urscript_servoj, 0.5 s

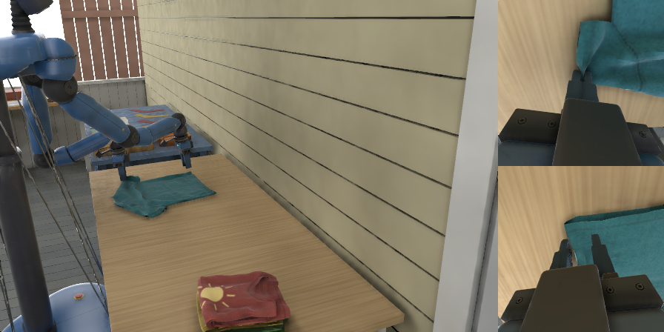R joints -23 42 54 -4 -90 30, 649 10 62, 12 -3 -99, -13 -99 1, 32. L joints -16 -9 121 1 -108 -13, 369 129 26, 6 -3 -100, -49 -87 0, 4. Torso joints 667. Base. Camera -267 -1845 753, 54 78 -33, 82 -58 -3
servoj([-0.4038, 0.7339, 0.9440, -0.0713, -1.5781, 0.5301]) # right
rq_move(168) # right
servoj([-0.2804, -0.1614, 2.1061, 0.0141, -1.8805, -0.2263]) # left
rq_move(244) # left
set_torso([0.667])
set_base([0.000, 0.000, 0.0000])

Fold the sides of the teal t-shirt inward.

servoj([-0.4205, 0.8336, 0.7236, -0.0692, -1.4544, 0.5545]) # right
servoj([-0.2789, -0.1607, 2.1051, 0.0156, -1.8807, -0.2288]) # left
rq_move(251) # left
set_base([0.000, 0.000, -0.0001])
